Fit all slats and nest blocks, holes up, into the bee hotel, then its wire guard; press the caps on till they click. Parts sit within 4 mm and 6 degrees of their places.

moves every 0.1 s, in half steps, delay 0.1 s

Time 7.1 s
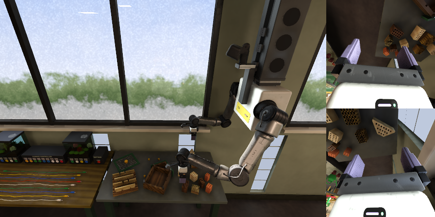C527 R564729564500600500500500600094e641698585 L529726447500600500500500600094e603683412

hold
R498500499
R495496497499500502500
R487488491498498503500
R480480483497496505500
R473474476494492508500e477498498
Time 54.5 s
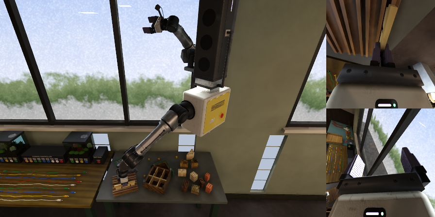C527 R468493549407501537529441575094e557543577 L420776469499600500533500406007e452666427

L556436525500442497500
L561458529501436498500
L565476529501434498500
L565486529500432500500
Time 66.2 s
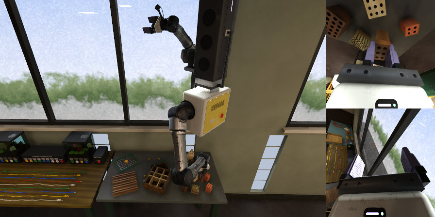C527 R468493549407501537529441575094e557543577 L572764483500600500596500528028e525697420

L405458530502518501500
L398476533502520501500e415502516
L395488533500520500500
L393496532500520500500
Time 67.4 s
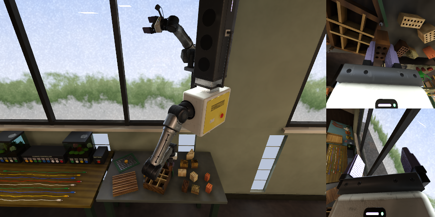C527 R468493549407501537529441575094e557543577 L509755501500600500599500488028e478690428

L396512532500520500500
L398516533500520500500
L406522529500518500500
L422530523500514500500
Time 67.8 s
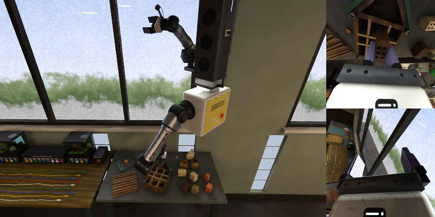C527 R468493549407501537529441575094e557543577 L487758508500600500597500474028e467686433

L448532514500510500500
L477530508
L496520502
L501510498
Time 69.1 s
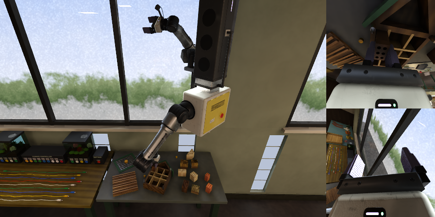C527 R468493549407501537529441575094e557543577 L476770511500600500594500467028e465687439

L500546500
L500536500
L500522500500500500510
L498508499500500500506
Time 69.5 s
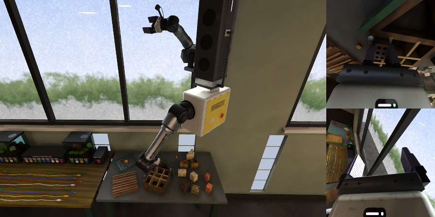C527 R468493549407501537529441575094e557543577 L476779511500600500594500467028e468690442

L498502499
hold
hold
hold
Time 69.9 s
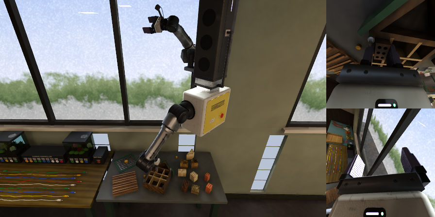C527 R468493549407501537529441575094e557543577 L476780511500600500594500467034e468691442

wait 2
L500484500
L500466500
L503438500e474474484
L516420499500502500500
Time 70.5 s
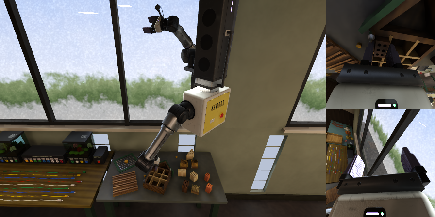C527 R468493549407501537529441575094e557543577 L476776511500600500594500467034e467690441

L547434492500510500500
L584464486500516500527
L608488484500520500500
L610496483500520500500
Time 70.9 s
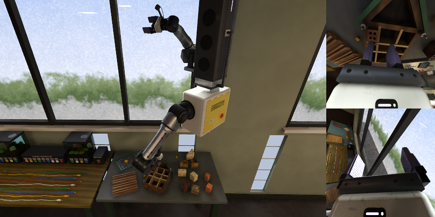C527 R468493549407501537529441575094e557543577 L488763510500600500591500459034e467688437

L609502482500520500500
L609506482500520500500
L608508484500520500500
L606508482498520499500
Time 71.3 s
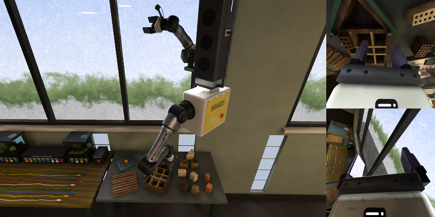C527 R468493549407501537529441575094e557543577 L508763507500600500585501448061e474692436

L606508482498520499500
L608510484500520500500
L608512484500518500500
L606512482500520500500
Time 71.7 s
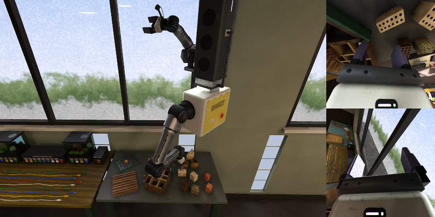C527 R468493549407501537529441575094e557543577 L530765503500600500577500436061e485699438

L604516481500520500500
L602522482500518500500
L589528485501516498500
L569532490501512498500
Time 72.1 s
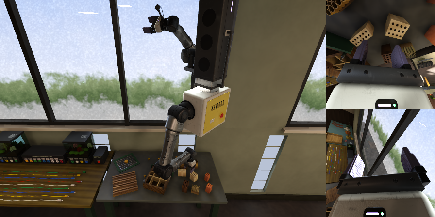C527 R468493549407502537529441575094e557543577 L553769500499600500567500426061e499705441

L536532494500508500500
L514526498
L500516500
hold
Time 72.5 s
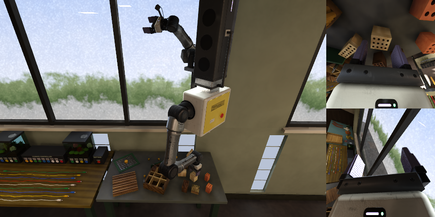C527 R468493549407502537529441575094e557543577 L562775498500600500562500422061e506707443

hold
hold
L497508500
L497518500
L499528502
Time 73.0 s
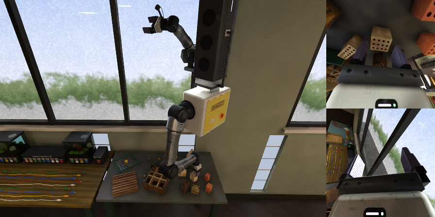C527 R468493549407501537529441575094e557543577 L562776498500600500562500422061e506707444

L500530500
L500526500e499504512
L500518500
hold
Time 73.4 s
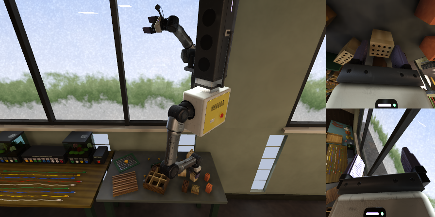C527 R468493549407501537529441575094e557543577 L562782498500600500562500422061e506707445

L501504498
hold
L500500500500500500460
L500498500500500500460
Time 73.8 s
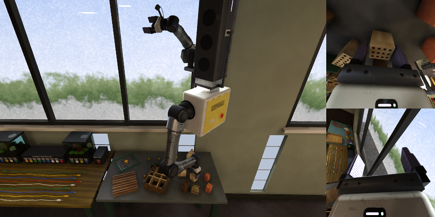C527 R468493549407501537529441575094e557543576 L562784498500600500562500422061e506708446

L500498500500500500460
L500500500500500500460
L500500500500500500460
L500500500500500500490
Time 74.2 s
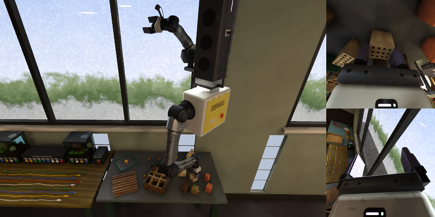C527 R468493549407501537529441575094e557543576 L562783498500600500562500422050e506708446

L500492500500500500490
L500476500500500500490
L500448500
L500418500
L490400500500504500500
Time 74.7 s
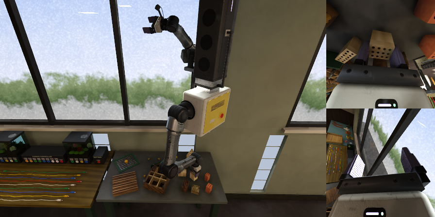C527 R468493549407501537529441575094e557543576 L562778498500600500562500422050e505707444

L477394501500512500500
L456406503500522500500
L438424505500530500500
L424448507499536502500
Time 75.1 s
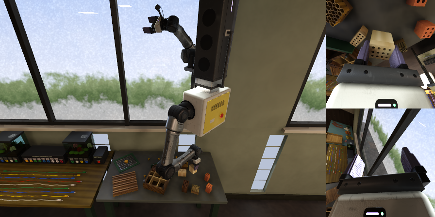C527 R468493549407501537529441575094e557543576 L557757498500600500556500417050e499705441

L419466506499538502500
L419480506500540500500e412468516
L418490505500540500500
L417498507500540500500
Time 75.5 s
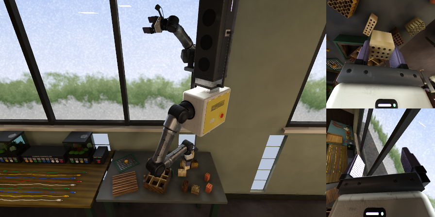C527 R468493549407501537529441575094e557543576 L541749499500600500531500405050e482699443

L419504506500538500500
L419506506500538500500
L419508506500540500500
L419514506500540500500
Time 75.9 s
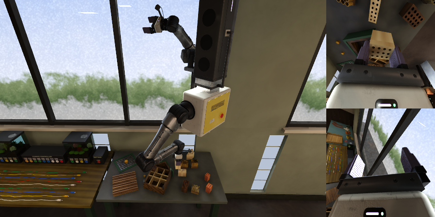C527 R468493549407501537529441575094e557543576 L524749501500600500503500400050e466690444

L420520505500538500500
L428530505500534500500
L440542504500528500500
L460546504500520500500
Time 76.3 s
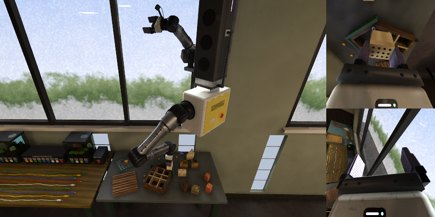C527 R468493549407501537529441575094e557543576 L507753502500600500476500403050e455681444

L482538502
L496524499
hold
L500502500
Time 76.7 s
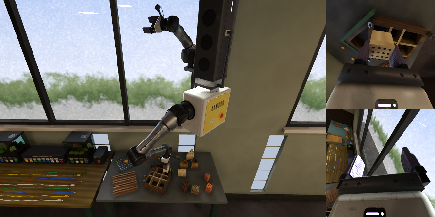C527 R468493549407501537529441575094e557543576 L502762502500600500467500406050e454680445

hold
hold
L500498500500502500500
L500502500
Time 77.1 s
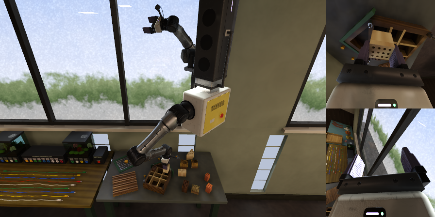C527 R468493549407501537529441575094e557543576 L502762502500600500467500406050e454680446

L500514500
L500526500
L500532500
L500532500
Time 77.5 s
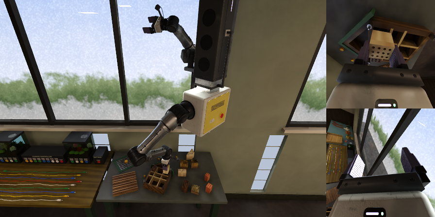C527 R468493549407501537529441575094e557543576 L502765502500600500466500406050e455681446

L500536500
L500540500
L500542500
L500540500
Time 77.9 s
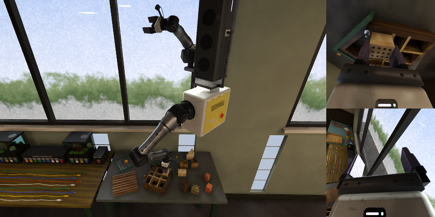C527 R468493549407501537529441575094e557543576 L502773502500600500466500406050e457684448

L500530500
L500520500500500500510
L500510500500500500506
hold
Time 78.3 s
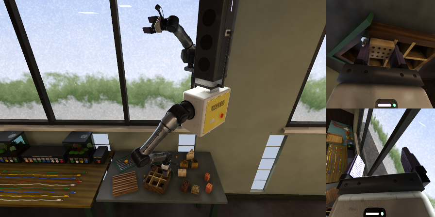C527 R468493549407501537529441575094e557543576 L502779502500600500466500406050e460687449

hold
hold
hold
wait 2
L500484500
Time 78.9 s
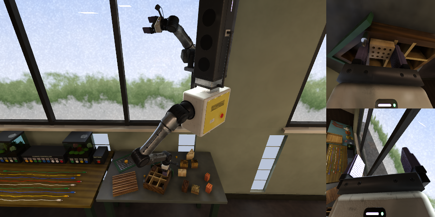C527 R468493549407501537529441575094e557543576 L502779502500600500466500406056e460687449

L500464500
L502438501
L511422505500498500500
L542436520500494500500
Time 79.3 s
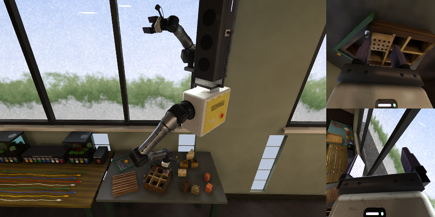C527 R468493549407501537529441575094e557543576 L503770502500600500467500406056e458684448

L576464537500488500505
L598486548500486500500
L598498548500486500500
L596504549500486500500
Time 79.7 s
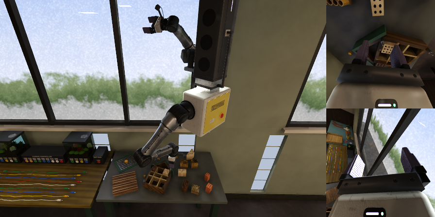C527 R468493549407502537529441575094e557543576 L518763510500600500474500403056e462690452

L598506548500486500500
L598508548500488500500
L597510547500488500500
L595512546500486500500
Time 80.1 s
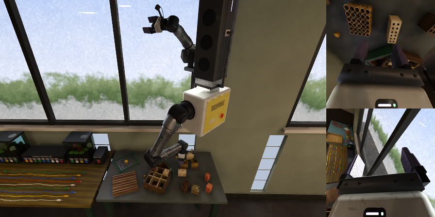C527 R468493549407502537529441575094e557543576 L538765520500600500484500401061e478702464

L597514547500486500500
L595518546500486500500
L592522546500488500500
L579528537500490500500
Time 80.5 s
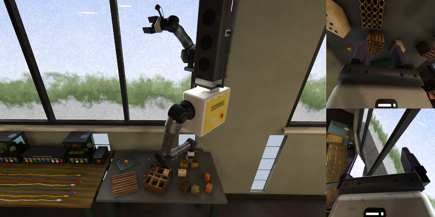C527 R468493549407502537529441575094e557543576 L558768530500600500494500400061e497709474

L561532529500492500500
L533532516
L511526505501498498500
L500516500
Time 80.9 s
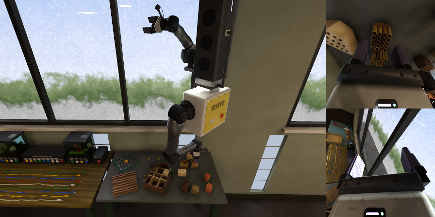C527 R468493549407502537529441575094e557543576 L569775536500600499499499400061e510711481

hold
hold
hold
L497508500
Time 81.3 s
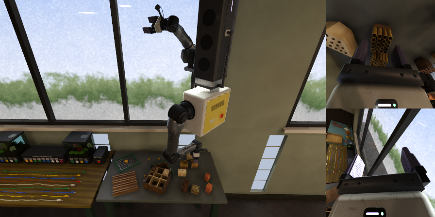C527 R468493549407501537529441575094e557543576 L569776536500600500499500400061e511711481

L499518502
L499528502
L500532500
L500526500
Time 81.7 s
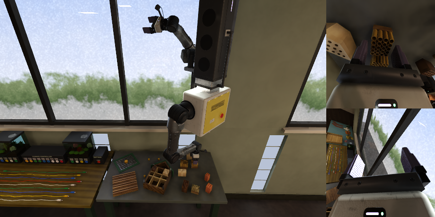C527 R468493549407501537529441575094e557543576 L569780536500600500499500400061e511711482

L502518501
hold
L501504498
hold
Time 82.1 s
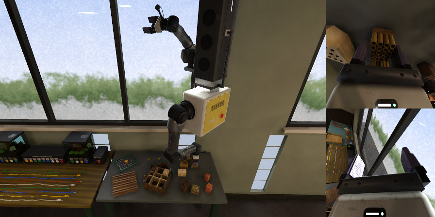C527 R468493549407501537529441575094e557543576 L569783536500600500499500400061e513711482

L498500499500500500460
L500498500500500500460
L500500500500500500460
L500500500500500500460
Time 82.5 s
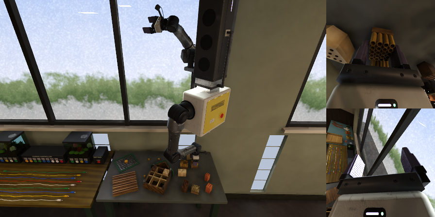C527 R468493549407501537529441575094e557543576 L569783536500600500499500400052e513711482

L500500500500500500490
L500500500500500500490
L500492500500500500490
L500478500
L499452502e483498500
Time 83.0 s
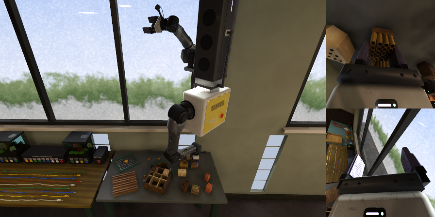C527 R468493549407501537529441575094e557543576 L569783536500600500499500400050e513711482

L497422500e476496500
L477412494499502502500
L450422481499506502500
L422440471500510500500
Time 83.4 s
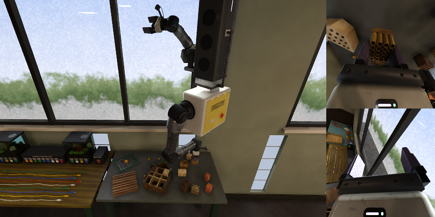C527 R468493549407501537529441575094e557543577 L568769535500600500498500400050e507711481

L404458466500510500500
L398472464500512500500
L397482465499512502500
L397486465499512502500
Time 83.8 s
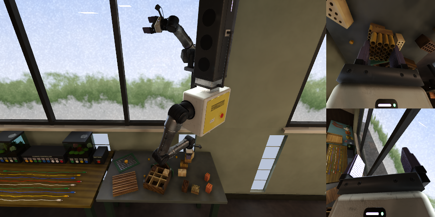C527 R468493549407501537529441575094e557543577 L549759529500600500491500400050e489707473

L395490464500512500500
L395492464500512500500
L395492464500512500500
L397494465500512500500
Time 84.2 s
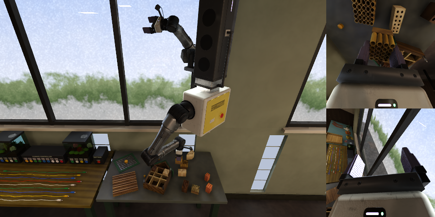C527 R468493549407501537529441575094e557543577 L528756521500600500482500402050e471698463

L395496464500512500500
L397498465500512500500
L395500464500512500500
L404508466499510502500
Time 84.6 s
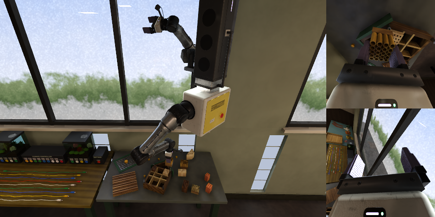C527 R468493549407501537529441575094e557543577 L506755513500600500474500404050e457685452

L419520472499510502500
L447526482
L473526490
L492520497
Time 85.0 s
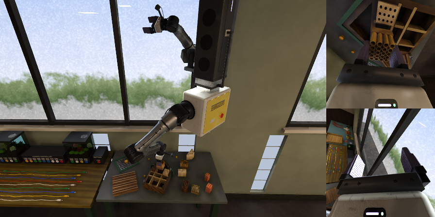C527 R468493549407501537529441575094e557543577 L489759507500600500467500406050e450676446

L502510501
hold
hold
L500514500
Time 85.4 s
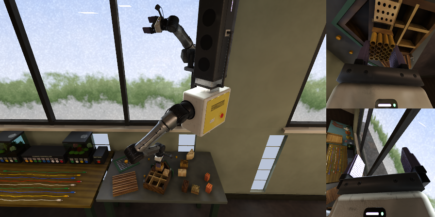C527 R468493549407501537529441575094e557543577 L488762507500600500467500406050e451676446

L502528501
L502534501
L502534501
L500536500
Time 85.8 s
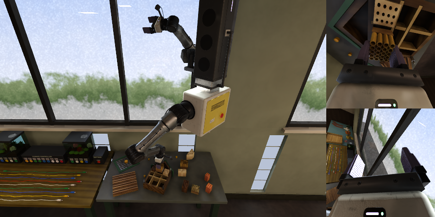C527 R468493549407501537529441575094e557543577 L488766507500600500467500406050e452678447

L500538500
L500542500501502498500
L500542500
L500532500500500500500
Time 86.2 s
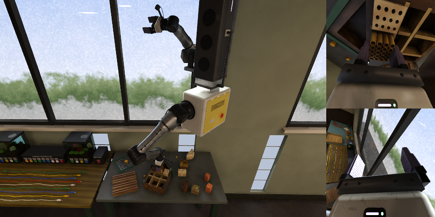C527 R468493549407501537529441575094e557543577 L488775507500600500467500406050e455682449

L500520500500500500510
L500508500500500500506
hold
hold
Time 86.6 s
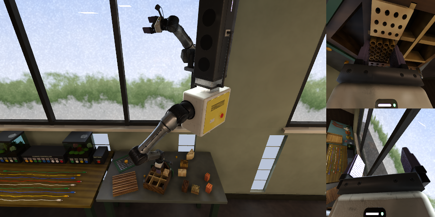C527 R468493549407501537529441575094e557543577 L488779507500600500466500406050e456684450

hold
hold
L500486500
L500468500
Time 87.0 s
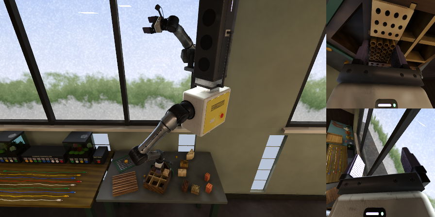C527 R468493549407501537529441575094e557543577 L488779507500600500467500406056e456684450

L500440500
L508422499500498500500
L542434500500492500500
L579462503500486500483
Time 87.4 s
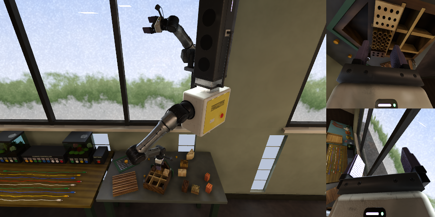C527 R468493549407501537529441575094e557543577 L490766507500600500468500405056e453679447

L605488504500482500500
L608502504500482500500
L606510502500482500500
L606516502500482500500
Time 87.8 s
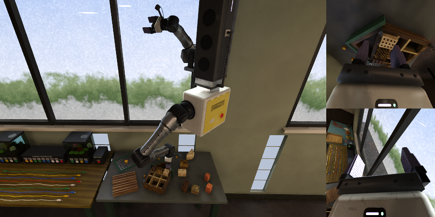C527 R468493549407501537529441575094e557543577 L510764508500600500480500402051e460687448

L604520503500482500500
L598526504500482500500
L581534504500486500500
L559540500500490500500
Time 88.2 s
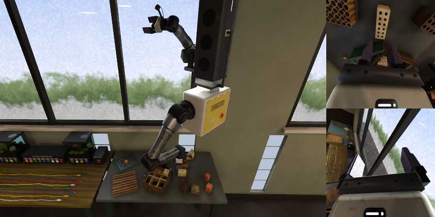C527 R468493549407502537529441575094e557543577 L532769509500600500493500400039e475698452

L530536499500494500500
L511528498
L500514500
hold
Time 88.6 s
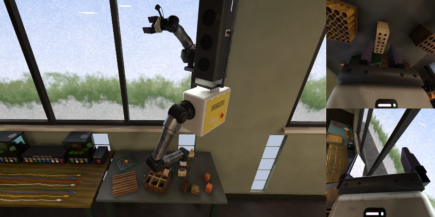C527 R468493549407501537529441575094e557543577 L538776509500600500496500400039e483703454

L500500500
hold
L500502500
L500508500
L500518500
L502526501
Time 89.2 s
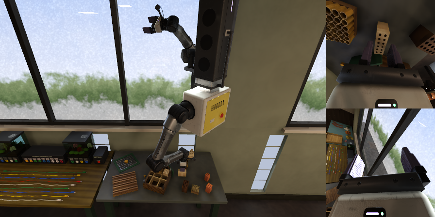C527 R468493549407501537529441575094e557543577 L537777509500600500496500400039e484703454

L502532501
L500528500
L498518499
L500508500
